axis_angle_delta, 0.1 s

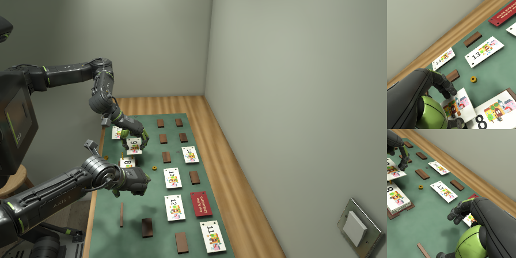R 440 -222 949, -14 31 -94, 91 42 0, 60, tips 15 10 124, 24 84 125, 7 85 125, -10 41 66, -21 39 60. L 459 38 922, 0 0 -100, -100 -3 0, 41, tips 14 -19 124, 23 -74 125, 6 -76 125, -10 -42 56, -22 -42 51. Base. Camera 482 -882 1587, 19 82 -53, 98 -19 6

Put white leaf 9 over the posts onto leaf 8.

right position: 0.0 0.0 0.0; gripper: 6.0; thumb: 0.0 0.0 0.0; index: 0.0 -0.1 0.0; middle: 0.0 0.0 0.0; ring: 0.0 0.0 -0.1; little: -0.1 0.0 0.0
left position: -1.9 -4.4 0.0; rotation: 0.14 0.11 0.98 0.5; gripper: 2.6; thumb: 0.2 -1.5 -0.3; index: 0.0 0.5 -0.1; middle: -0.1 0.8 -0.2; ring: 0.0 0.0 0.0; little: 0.0 0.0 0.0
base: 0.0 0.0 0.0
